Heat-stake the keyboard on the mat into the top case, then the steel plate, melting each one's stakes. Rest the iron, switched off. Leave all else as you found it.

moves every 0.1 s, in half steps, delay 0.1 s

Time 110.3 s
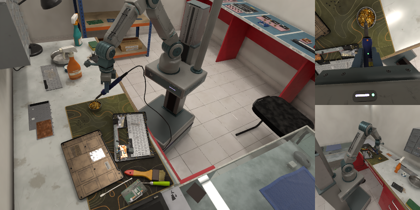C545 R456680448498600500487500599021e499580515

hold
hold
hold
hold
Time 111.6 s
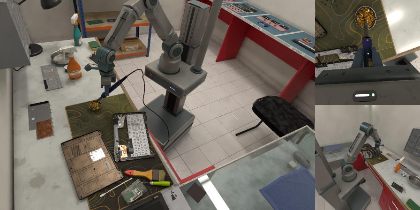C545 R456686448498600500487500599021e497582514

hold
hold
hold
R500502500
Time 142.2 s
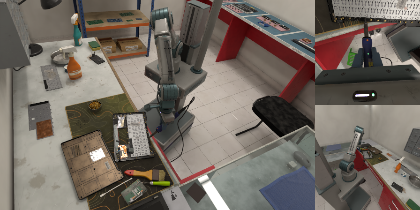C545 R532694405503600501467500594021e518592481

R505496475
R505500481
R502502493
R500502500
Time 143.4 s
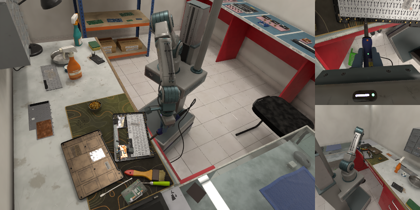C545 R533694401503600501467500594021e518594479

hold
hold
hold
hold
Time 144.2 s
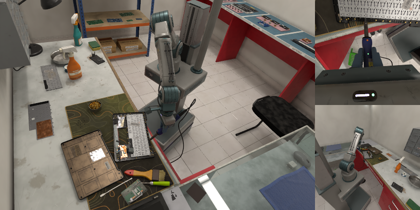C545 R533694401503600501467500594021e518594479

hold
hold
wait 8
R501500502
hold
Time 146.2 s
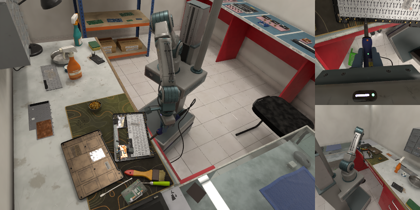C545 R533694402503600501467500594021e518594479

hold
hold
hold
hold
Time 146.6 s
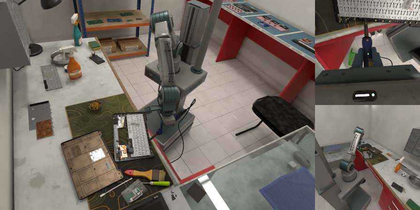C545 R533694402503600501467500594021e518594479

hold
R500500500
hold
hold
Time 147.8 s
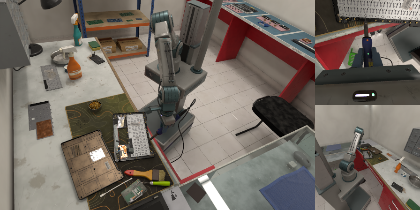C545 R533694402503600501467500594021e518594479

R500482500
R495470504
R485464510
R461468525500502500500
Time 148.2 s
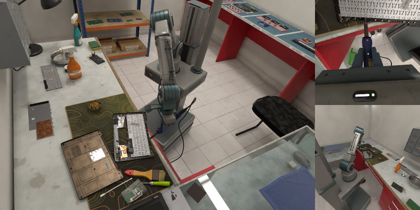C545 R532690402503600501467500594021e518592481

R437476539500506500500
R420484550500508500500
R411488555501508502500
R408490558501506502500
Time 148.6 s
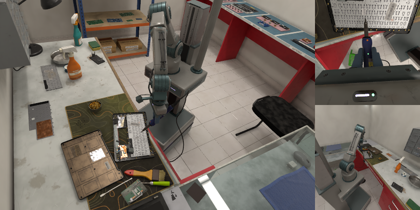C545 R520685409503600500470500595021e514587489

R408490558500506500500
R408488558500508500500
R406488556501508502500
R406490556501508502500
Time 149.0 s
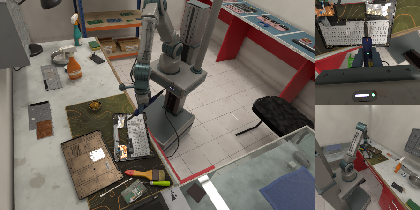C545 R497683423502600500476501597021e507582502

R408490558501508502500
R408488558500508500500
R408488555500508500500
R406490556501506502500
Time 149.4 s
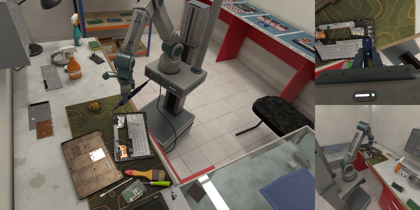C545 R477681436502600500482500598021e502580511

R411490555501506502500
R424498547500506500500
R441510536500506500500
R467524520
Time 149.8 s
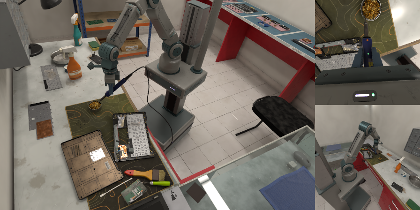C545 R459680447501600500487500599021e497581516

R488530507
R497526503
R498518501
R500510500
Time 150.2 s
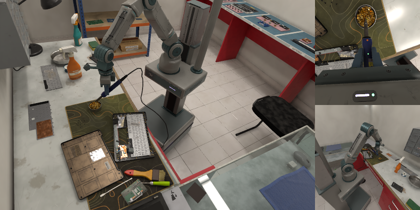C545 R456685448501600500487500599021e495582515

R502504499
hold
hold
hold
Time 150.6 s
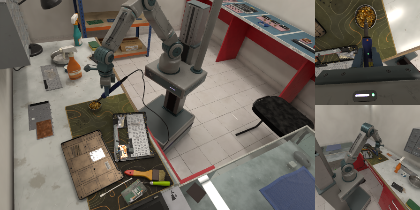C545 R456687448500600500488500599021e495583514

hold
hold
hold
hold
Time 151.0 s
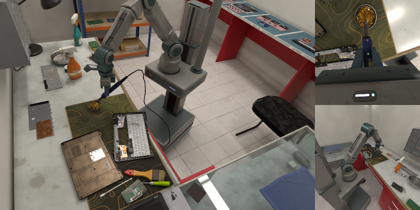C545 R456687448500600500487500599021e495583514

R502500496
R502500493
R500500503
R497500513
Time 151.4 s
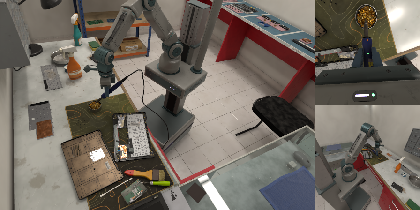C545 R456687448500600500487500599021e495583514

R499500506
R502500490
R502500496
R499500511
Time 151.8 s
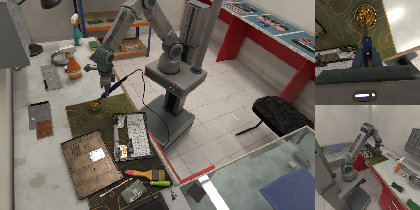C545 R456687448500600500487500599021e495583514

R499502506
R501502489
R501502494
R500500510
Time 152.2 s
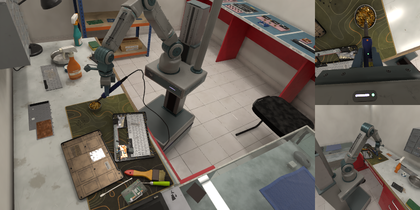C545 R456687448500600500488500599021e495583514

R499500506
R501500492
R502500496
R500502510
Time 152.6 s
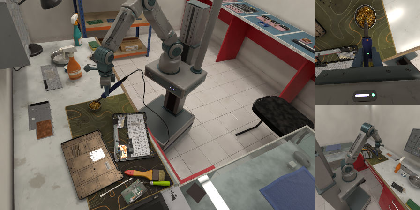C545 R456687448500600500488500599021e495583514

R499500508
R499500498
R501500494
hold
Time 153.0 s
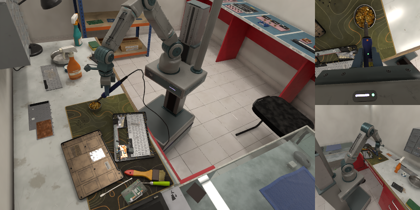C545 R456687449500600500488500599021e495583515

hold
R500494500
R502486499
R503472497
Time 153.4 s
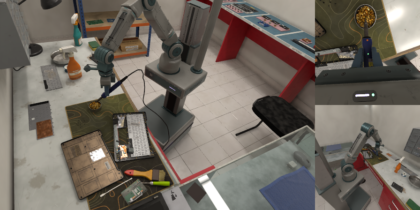C545 R456685449501600500487500599021e495582515

R511466494
R529472481500498500500
R550484466502496499500
R571496454502494499500
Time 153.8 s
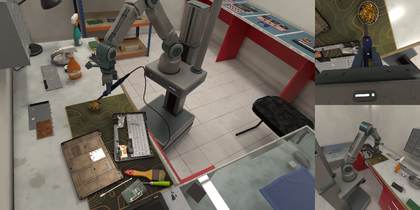C545 R462680444501600500486500599021e499580514

R584504444500492497500
R589508442500492497500
R589510442500494497500
R589510442500494497500
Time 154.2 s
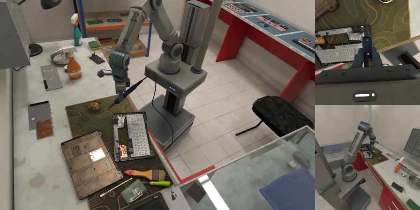C545 R481681432502600501481500598021e503581507

R589510442500492497500
R588510440500492497500e527512454
R588508440500492497500e529514453
R589508442500492497500e523520453
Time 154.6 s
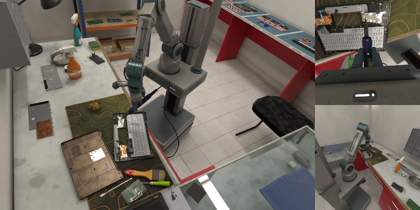C545 R498683421504600501476500597021e507583499

R588510443499494498500
R589508442499494498500
R589508442500492497500
R582510445500492497500
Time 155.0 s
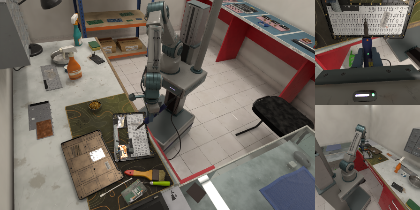C545 R518686408504600502471500596021e513588489

R573510450500494497500
R558510463
R537514475499498498500
R515516490
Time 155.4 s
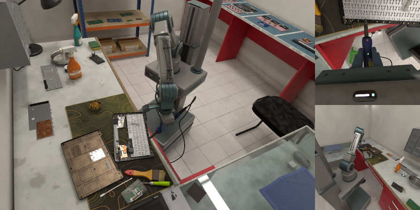C545 R533689398506600502467500594021e519595478

R503514497
R500510500
R500508500
hold
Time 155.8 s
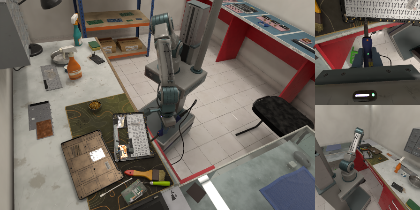C545 R533692397506600502467500594021e519597477

hold
hold
hold
hold
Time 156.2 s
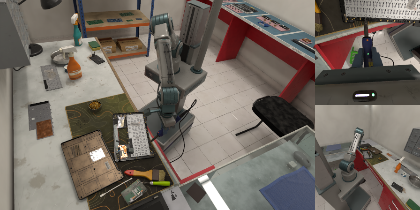C545 R533692397506600502467500594021e519597477

hold
hold
hold
hold
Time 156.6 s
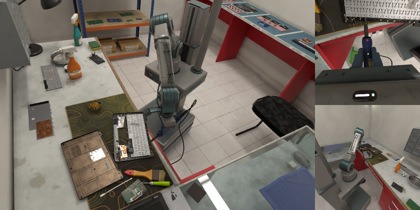C545 R533692397506600502467500594021e519597477

hold
hold
hold
hold
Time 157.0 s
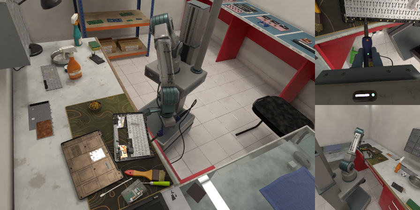C545 R533692397506600502467500594021e519597477

R500502503
R500508503
hold
R500504500
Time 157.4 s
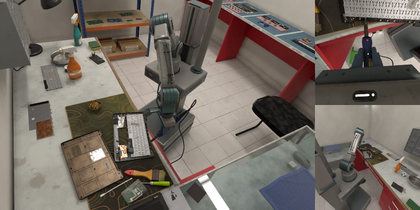C545 R533693398506600502467500594021e518597477

R500502500
R500502500
hold
hold
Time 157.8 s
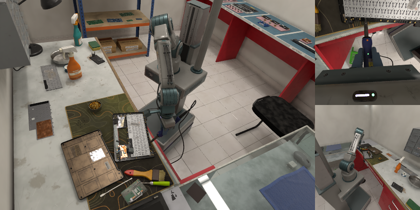C545 R533694398506600502467500594021e518597476

hold
hold
hold
hold
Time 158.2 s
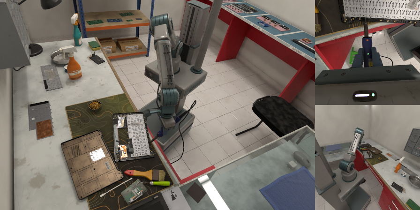C545 R533694398506600502467500594021e518597476

R501500502
hold
R500500500
hold
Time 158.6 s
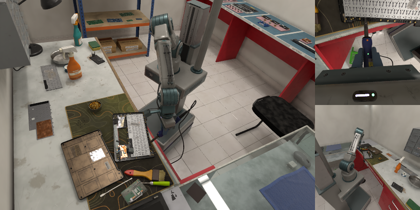C545 R533694398506600502467500594021e518597476

hold
hold
hold
R500502500
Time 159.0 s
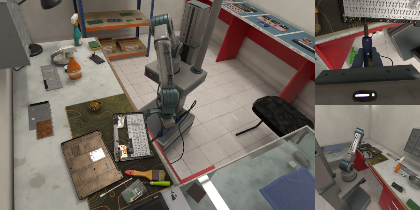C545 R533694398506600502467500594021e518597476

hold
hold
hold
hold
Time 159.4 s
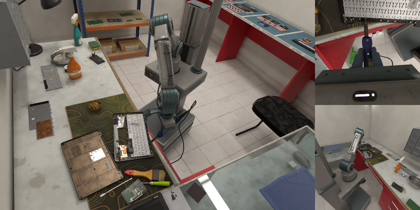C545 R533694398505600502467500594021e519597476

hold
hold
hold
R500498500
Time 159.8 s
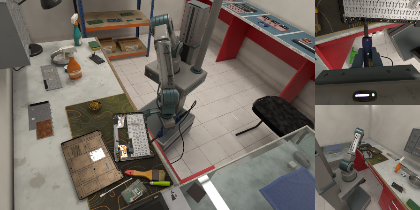C545 R533694398505600502467500594021e519597476

R500494500
R502490499
R504492486
R505496475
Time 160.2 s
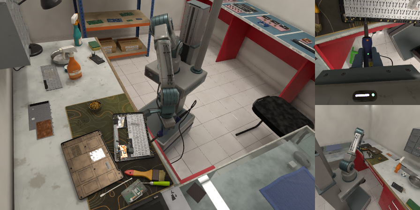C545 R533693397506600502467500594021e518597476

R503502482
R501504494
R500502500
R500504500
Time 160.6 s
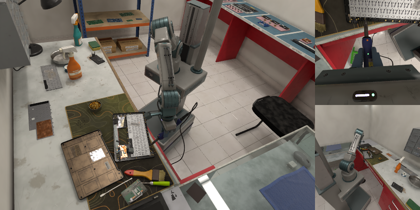C545 R534693394506600502467500594021e519600474

hold
hold
hold
hold
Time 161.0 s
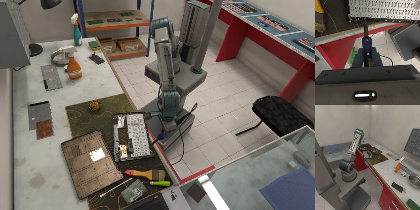C545 R534694394506600502467500594021e519600474

hold
hold
hold
hold
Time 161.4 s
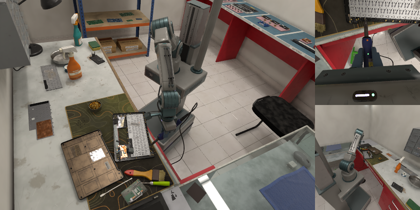C545 R534694394506600502467500594021e519600474

hold
hold
hold
hold
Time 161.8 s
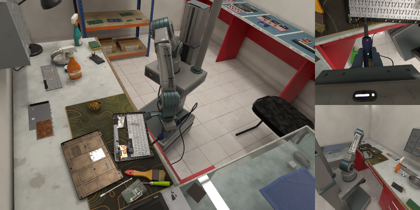C545 R534694394506600502467500594021e519600474

hold
hold
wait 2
R501502502
hold
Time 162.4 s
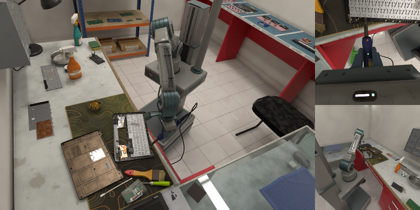C545 R534694394506600502467500594021e519600474

hold
hold
hold
hold
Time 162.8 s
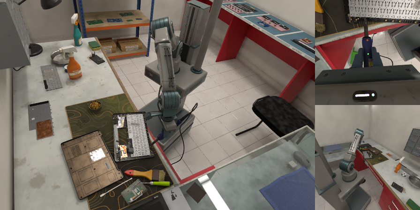C545 R534694394505600502467500594021e519600474

hold
hold
R500498500
R500494500
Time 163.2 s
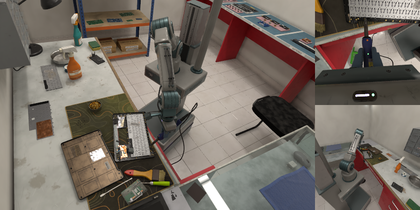C545 R534694394506600502467500594021e519600474

R499490498
R503492487
R505496475
R505502481
